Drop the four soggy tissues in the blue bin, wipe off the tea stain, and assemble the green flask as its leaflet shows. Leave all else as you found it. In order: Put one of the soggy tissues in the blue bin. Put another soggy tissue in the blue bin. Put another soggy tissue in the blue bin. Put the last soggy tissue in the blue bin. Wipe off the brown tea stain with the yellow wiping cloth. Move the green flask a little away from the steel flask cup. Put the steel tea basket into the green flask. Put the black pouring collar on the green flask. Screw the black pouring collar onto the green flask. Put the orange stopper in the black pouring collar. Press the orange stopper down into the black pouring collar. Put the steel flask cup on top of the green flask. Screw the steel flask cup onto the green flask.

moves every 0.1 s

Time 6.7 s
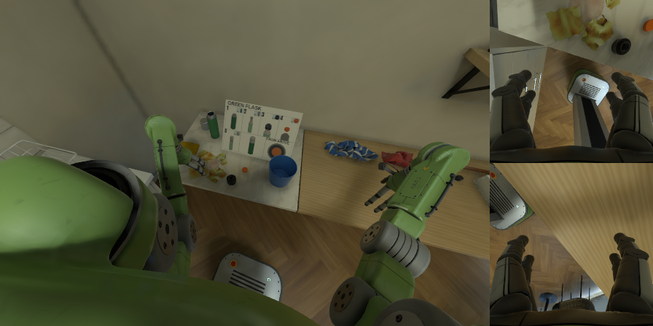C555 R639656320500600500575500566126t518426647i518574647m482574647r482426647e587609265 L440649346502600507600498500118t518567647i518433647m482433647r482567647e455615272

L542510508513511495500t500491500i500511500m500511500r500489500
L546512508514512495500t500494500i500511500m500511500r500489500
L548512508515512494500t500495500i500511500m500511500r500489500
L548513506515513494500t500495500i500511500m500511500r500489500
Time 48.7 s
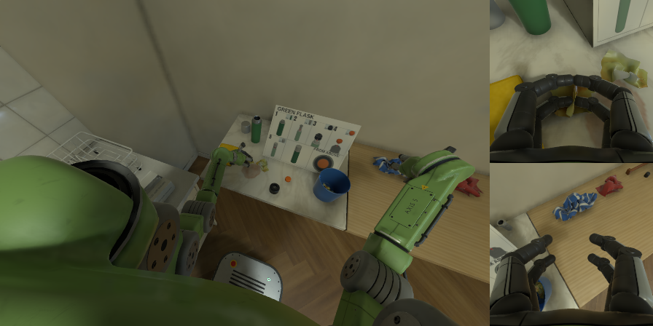C555 R651627330556571543560500420056t518464647i518536646m482535646r482465646e569610249 L504697398552571548568501427000t518508632i518496633m482496632r482511632e462636293

L501501499t500494498m500500499
L501494499t500494498
L500484499t500493498
L501470499t500496497i500507496m500503498r500497499
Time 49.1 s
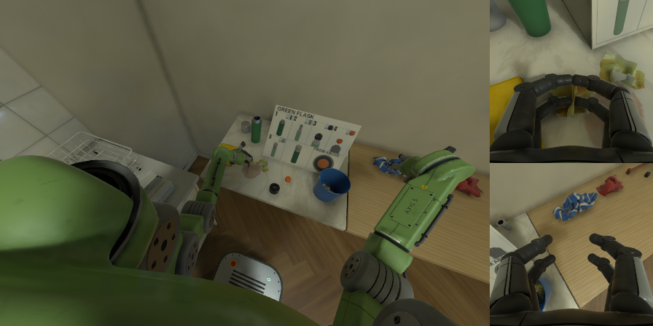C555 R651627330556571543560500420056t518464647i518536646m482535646r482465646e568610248 L504694397552571548568501427000t518506633i518495633m482495631r482511631e462636292

L504464496t500490492i500517489m500513492r500487493
L518465490t500484486i500526479m500522483r500478485
L532472484t500480482i500531471m500527476r500472478
L542478480t500480483
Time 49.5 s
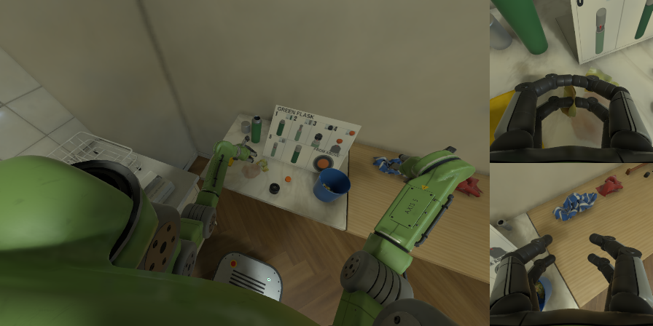C555 R651627330556571543560500420056t518464647i518536646m482535646r482465646e569610248 L511681394551571548568501427000t518505631i518496632m482496630r482510630e463635288

L546483478i500530472m500527477
L548484476i500530473
L547485476
L547484477
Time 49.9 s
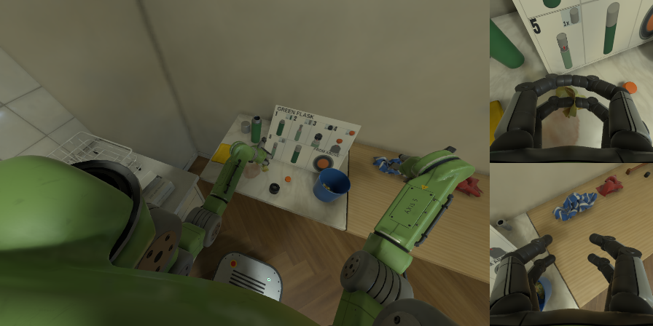C555 R651627330556571543560500420056t518464647i518536646m482535646r482465646e568610248 L530674385551571548568501427000t518505631i518496632m482496630r482510630e467634284

L547485476
L547484476
L547485477
L548484477
